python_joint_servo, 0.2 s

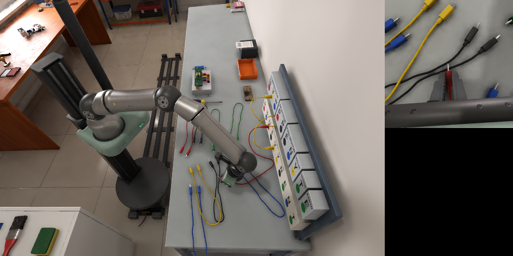R joints -21 71 -31 56 29 82 -12, 636 83 817, -37 -4 -93, -10 99 0, 11. Torso joints 532. Base. Camera 809 -284 1710, -39 48 -79, 84 53 -10
arm.servo_j([-0.373, 1.240, -0.539, 0.983, 0.501, 1.429, -0.213])
arm.gripper.move(0.011)
torso.move(0.532)
base.move(0.000, 0.000, 0.000)

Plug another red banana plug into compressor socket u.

arm.servo_j([-0.372, 1.240, -0.539, 0.983, 0.504, 1.429, -0.206])
arm.gripper.move(0.000)
